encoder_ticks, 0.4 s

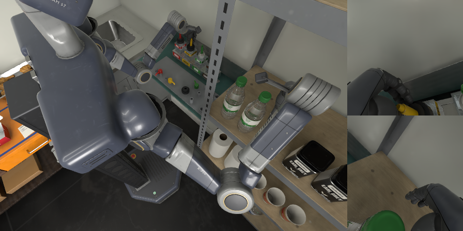R joints 63 69 -42 94 70 -99 -6, 493 -355 1230, 0 0 -100, 94 34 0, 96, tips 15 -12 123, 21 106 124, 4 106 125, -13 107 122, -28 104 102. L joints 0 36 2 86 -15 -85 19, 602 257 1050, 3 1 -100, -91 -42 -3, 0, tips 10 -55 118, 23 -58 124, 6 -61 126, -10 -43 57, -22 -41 52. Torso joints 716. Base. Camera 59 -432 1744, 23 43 -87, 82 -57 -7
2766,2838,1572,3117,2842,916,1974,96,15,-12,123,21,106,124,4,106,125,-13,107,122,-28,104,102,2050,2452,2072,3027,1877,1082,2265,0,10,-55,118,23,-58,124,6,-61,126,-10,-43,57,-22,-41,52,716,0,0,2048

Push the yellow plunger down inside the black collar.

2766,2837,1571,3116,2841,917,1972,96,15,-12,123,21,106,124,4,106,125,-13,107,122,-28,104,102,2036,2445,2070,3018,1865,1074,2292,8,16,-34,123,23,-67,125,6,-66,126,-10,-41,61,-21,-41,55,716,0,0,2048
